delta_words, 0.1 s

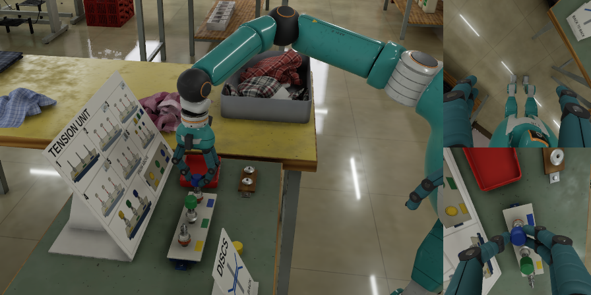R -58 630 897, -1 100 0, 95 1 -32, 18, tips 0 -18 145, 12 17 146, -12 17 147. L 349 449 517, 0 100 0, -63 0 77, 126, tips 0 75 145, 12 -74 147, -12 -74 147. Camera 734, 0 52 85, 100 0 0

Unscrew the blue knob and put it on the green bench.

R right 1 up 2 near 1 tipaway 1 ccw 28 close 15t500515494i500489496m500488496 L right 0
